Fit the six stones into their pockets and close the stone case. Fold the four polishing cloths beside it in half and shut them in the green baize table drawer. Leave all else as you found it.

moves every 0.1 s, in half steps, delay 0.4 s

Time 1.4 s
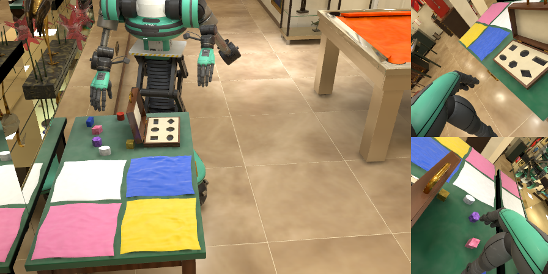C532 R389713665500600499488499401096t515488623i521606624m504606625r487607622l472604602e363704760 L497697692501600500513500599096t515512623i521394624m504394625r487393622l472396602e531699777

hold
R501500504t500503501i500498501m500499500r500499500l500499500
R504504510500496503500t500508502i500496501m500498500r500496500l500497502e486500506
R507508518500492503500t500504501m500495500r500496500e480500511
R511512525500490506500t500512503i500494502m500494501r500494500l500495503
R514516534500488506500t500501500i500497500m500498500r500498500l500501500
R517520540501486507500t500501500i500497500r500496500l500498501
R517520540501486507500t500506501i500496501m500499500r500496500l500497501
R517518540500486508500t500498499i500506498r500498500
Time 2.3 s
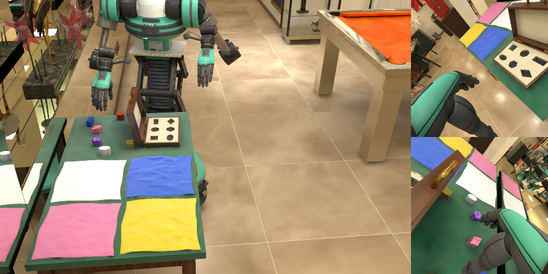C532 R390715668498600499492499400091t515495625i521601626m504602626r488602622l472601604e360704762 L497697692501600500513500599096t515512623i521394624m504394625r487393622l472396602e531699777

R517520540500486508500t500502499i500502498m500492500r500495500l500495502
R516522538501488507500t500504498i500497498m500489500r500495500l500497501
R516526535500488506500t500508499m500489499r500495500l500496501
R513530532500490506500t500503500i500497498m500495500r500495500
R510534530501492504500t500504500i500494499m500495500r500495500l499499500
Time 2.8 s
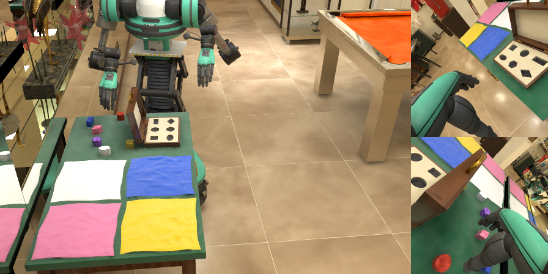C532 R394720678491600499504499400084t515498625i521596627m504598626r488597622l473593608e358707770 L497697692501600500513500599096t515512623i521394624m504394625r487393622l472396602e531699777

R506538525t500504500i500496500m500496500r500495500l499500499
R504538521501498501500t500503500i500496500m500496500r500495500l499501499
R504532516500498500500i501500500m500499500r500496500l499502499
R503522508t500509500i500494500m500497500l499503498
R500514506t500502500i500498500m500499500l499505498
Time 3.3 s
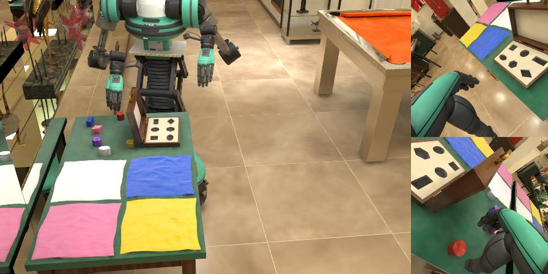C532 R397728686487599498512500401065t515507625i521587626m504586625r488588622l473584611e355708778 L497697692501600500513500599096t515512623i521394624m504394625r487393622l472396602e531699777

R500506503t500506500i500496500m500497500l499504498
Rt500498500i500501500m500501500l499503498
R500500500m500501500l499503498
Ri500501500m500501500
Rm500499500l499505499
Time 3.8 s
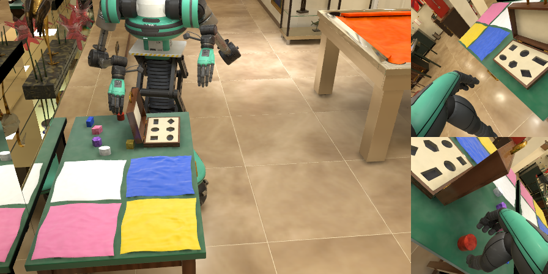C532 R398734689487599498513500401056t515512625i521583626m504583625r488584622l473583611e355708782 L497697692501600500513500599096t515512623i521394624m504394625r487393622l472396602e531699777

R500502500i500499500m500499500r500499500l499503499
R500506500i500500499l499503499
R501514501t500501500i500499500r500498500l500499499
R503522500t500508499i500497500m500498500r500497500l500497499
R503526500t500502500m500497500l500500499
R503522500499500501500t500506500i500496500r500498500l500498500
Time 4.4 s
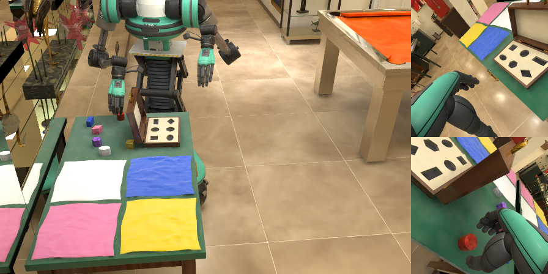C532 R398734689487599498513500401057t515511625i521583625m504583625r488584622l472586610e355708782 L497697692501600500513500599096t515512623i521394624m504394625r487393622l472396602e531699777

R503516500t500510499i500493499m500496499
R501510499t500499500i500499500m500499500
R500506500
hold
R500500500
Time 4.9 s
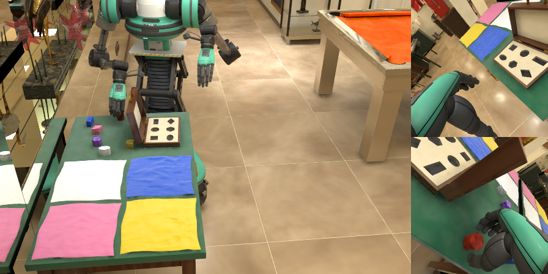C532 R399740689486599498513500401045t515519624i521578625m504579625r488580622l472583609e355709784 L497697692501600500513500599096t515512623i521394624m504394625r487393622l472396602e531699777

Rt500503500i500497500m500497500r500497500l500498500
Rt500509500i500491500m500491500r500491500l500492500
Rt500503500i500498500m500499500r500493500l500493500
Rt501513498i500494499m500497499r500493500l500493500
Rt500503500i500496500m500496500r500497500l500499500
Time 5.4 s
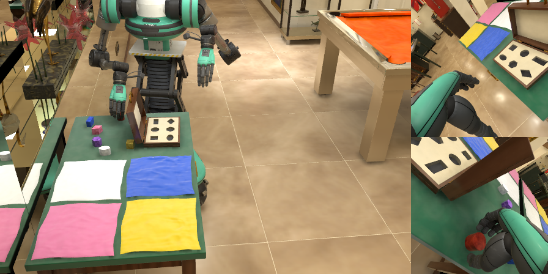C532 R399741689486599498513500401049t515515624i521579625m504579625r488580622l472582610e355709784 L497697692501600500513500599096t515512623i521394624m504394625r487393622l472396602e531699777

Rt500503500m500495500r500497500l500497500
Rt499496500i500502500m500496500
Rt500509498i500497499m500500499r500497500l500496500
Rt501519495i500491498m500497499
hold
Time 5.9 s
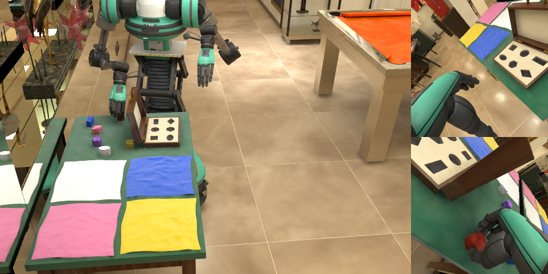C532 R399741689486599498513500401032t515524624i521571625m504572625r488570622l472573610e355709784 L497697692501600500513500599096t515512623i521394624m504394625r487393622l472396602e531699777

Ri499490498m500494498
Ri499489498m500492498r500498500l500498500
Rt501514497
Rt501513497i500490498m500494498
Rt501513497i500491498
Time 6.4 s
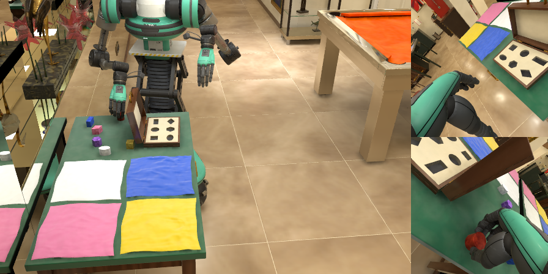C532 R399741689486599498513500401029t515527623i521571625m504572625r488567622l472569610e355709784 L497697692501600500513500599096t515512623i521394624m504394625r487393622l472396602e531699777

R500496500t501510498i500494499m501496499
R500486503t501509498
R501470504t501508498i499495498m500497499
R506450511503500500500t500507499i499495499m500497499
R516436521
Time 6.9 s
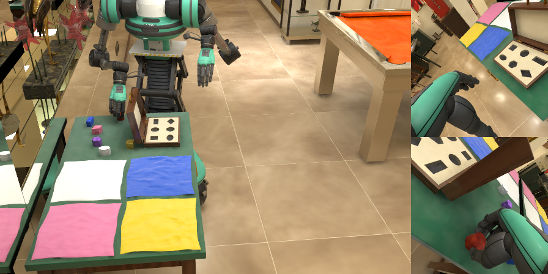C532 R399740689486599498513500401029t515526624i521569625m504571625r488565622l472568610e355709784 L497697692501600500513500599096t515512623i521394624m504394625r487393622l472396602e531699777

R534440539t501509498
R550454555t501511497i500494498m500496499
R558464561t501512497i500492498m500495499r500499500l500499500
R564470558t500511498e528508503
R574476542t500512498e540508488
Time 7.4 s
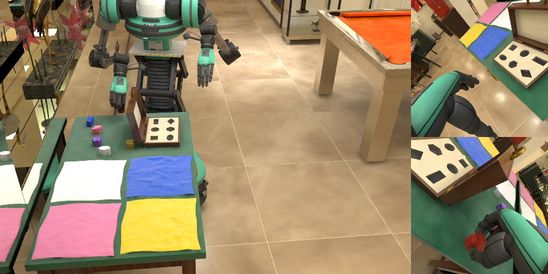C532 R401730692486599499513500401030t515525624i521570625m504571625r488565622l472568610e356709782 L497697692501600500513500599096t515512623i521394624m504394625r487393622l472396602e531699777

R582482522
R589486504t501511497i500493499
R590488494t501509498i500494499m501497499
R589490481t500507498i500495499m501498499
R583494467t500506499i499496500e563488450
